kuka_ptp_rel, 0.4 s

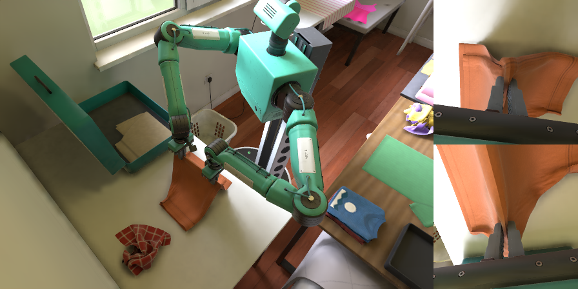R joints 108 -4 -122 91 -69 58 -33, 512 112 899, 1 0 -100, 89 45 1, 8. L joints 82 66 -94 131 79 -83 2, 422 283 898, 0 0 -100, 90 44 0, 8. Torso joints 622. Base. Camera 690 845 1896, -27 -58 -77, -93 37 5

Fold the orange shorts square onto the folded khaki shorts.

R: PTP_REL {A1 -0.53, A2 -0.19, A3 -0.25, A4 -0.09, A5 -0.49, A6 -0.32, A7 0.30}
R: GRIP(5.5)
L: PTP_REL {A1 -0.46, A2 -0.08, A3 -0.50, A4 -0.27, A5 -0.72, A6 0.60, A7 -0.05}
L: GRIP(5.3)
SET_torso({t1 26.6})
